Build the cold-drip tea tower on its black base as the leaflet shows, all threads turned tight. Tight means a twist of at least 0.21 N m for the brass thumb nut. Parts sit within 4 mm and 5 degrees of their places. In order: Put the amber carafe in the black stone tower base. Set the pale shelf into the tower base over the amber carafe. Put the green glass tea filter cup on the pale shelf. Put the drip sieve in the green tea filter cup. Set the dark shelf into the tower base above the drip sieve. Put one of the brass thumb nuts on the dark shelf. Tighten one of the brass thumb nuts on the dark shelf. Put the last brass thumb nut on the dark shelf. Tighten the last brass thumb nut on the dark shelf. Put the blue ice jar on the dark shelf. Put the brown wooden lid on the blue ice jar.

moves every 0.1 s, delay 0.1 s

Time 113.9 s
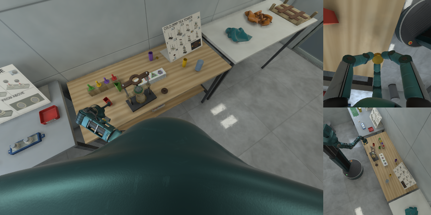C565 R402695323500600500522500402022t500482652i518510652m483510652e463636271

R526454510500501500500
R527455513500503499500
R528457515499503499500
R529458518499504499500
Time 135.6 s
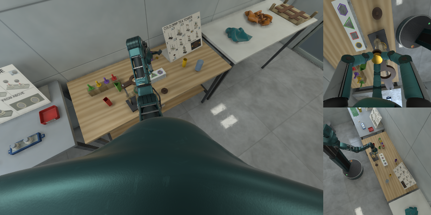C565 R475650387500600500467500406022t500481651i517510651m483510652e485619311

R499500500500556500500
R499499500500556499500
R499499500500555499500
R499499500499552499500
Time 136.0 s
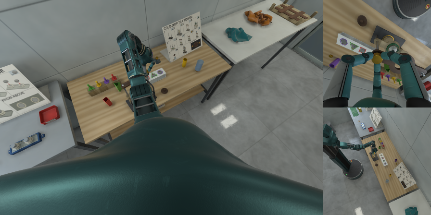C565 R475650387500600500409500459022t500481651i517510651m483510652e479610317

R499499500499543500500t500505498i493496497m507496497
R500499500500524500500t500501499i498499499m502499499
R500499500500507500500t500499500i501500500m499500500
R500499500500499500500t500499500i501501500m499501500
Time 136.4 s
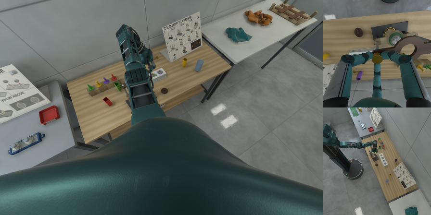C565 R475650387500600500400500507024t500480652i518510652m483510652e477596325

R500500500500492500500t500498500i501501500m498501500
R500500500500473500500t500498500i502501500m498501500
R500500500499456500500t500496500i503502500m497502500
R500501499500448500500t500498500
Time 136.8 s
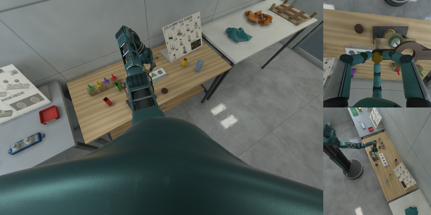C565 R475650387500600500402500481029t500477652i520511652m480511652e477600322

R500500499500446500500t500498500m497502500
R501500499500445500500t500498500i502501500
R501500500500445500500
R501501500500445500500
